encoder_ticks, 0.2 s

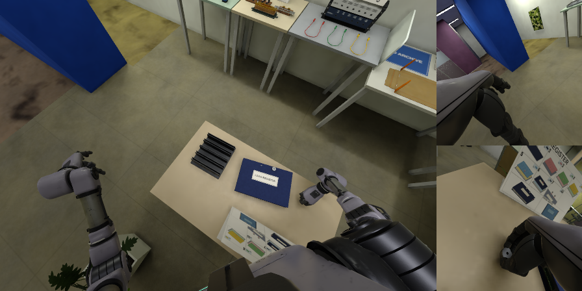R joints -19 39 51 79 -77 -156, 37 -524 796, 0 0 -100, -35 94 0, 18, tips 15 30 124, 22 64 125, 5 62 125, -11 40 64, -27 37 58. L joints 14 23 96 10 -68 27, 575 432 1112, 14 -6 -99, -92 -39 -11, 96, tips 15 12 123, 26 -105 124, 5 -106 125, -16 -106 122, -40 -102 103. Torso joints 679. Base. Camera 212 -21 1766, 34 -14 -93, -37 -93 0
1828,2492,2631,2949,1175,277,18,15,30,124,22,64,125,5,62,125,-11,40,64,-27,37,58,2213,2305,3135,2162,1273,2359,96,15,12,123,26,-105,124,5,-106,125,-16,-106,122,-40,-102,103,679,0,0,2048

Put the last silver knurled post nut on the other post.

1792,2511,2686,2970,1178,306,3,16,43,121,22,59,123,5,56,123,-11,40,62,-27,37,56,2212,2305,3135,2162,1273,2359,96,15,12,123,26,-105,124,5,-106,125,-16,-106,122,-40,-102,103,679,0,0,2048
